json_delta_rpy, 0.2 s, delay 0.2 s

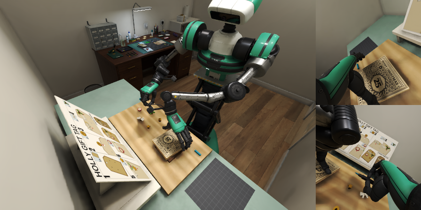R 544 -153 1007, 39 17 -90, 92 -8 38, 1, tips 18 35 107, 19 56 108, 7 46 62, -10 44 55, -22 42 50. L 585 60 938, 8 2 -100, -24 -97 -3, 96, tips 15 33 110, 21 -126 111, 4 -126 112, -13 -127 108, -30 -122 87. Base. Camera 953 272 1543, -56 -48 -67, -65 76 0

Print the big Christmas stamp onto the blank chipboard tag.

{"right": {"position": {"x": 0.0, "y": -0.2, "z": 0.4}, "grip": 0.00}, "left": {"position": {"x": 0.3, "y": -2.8, "z": -0.6}, "rotation": {"roll": 0.6, "pitch": 0.6, "yaw": -0.5}}}
